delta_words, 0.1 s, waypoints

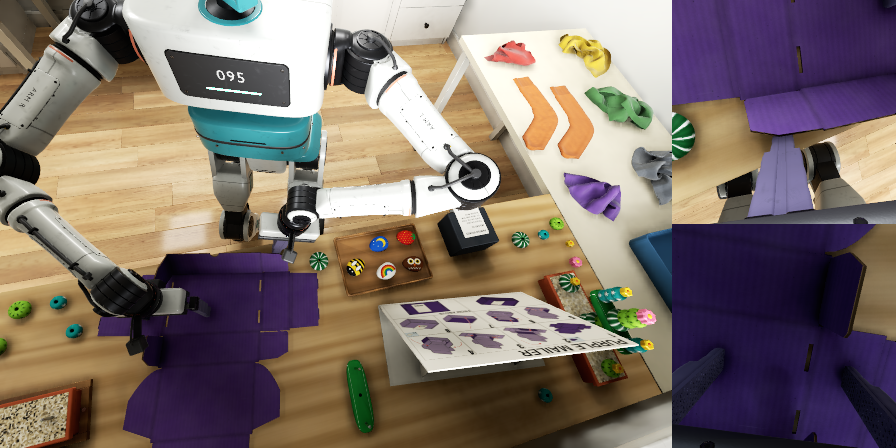R -301 804 100, 0 100 -1, -100 0 -7, 128. L -72 773 263, -26 97 -2, -96 -26 -6, 0. Base. Camera 819, 10 91 40, 99 -11 0

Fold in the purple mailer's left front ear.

R down 16 away 2 tipaway 1 open 1 L down 2 near 1 tipaway 0 B500500500
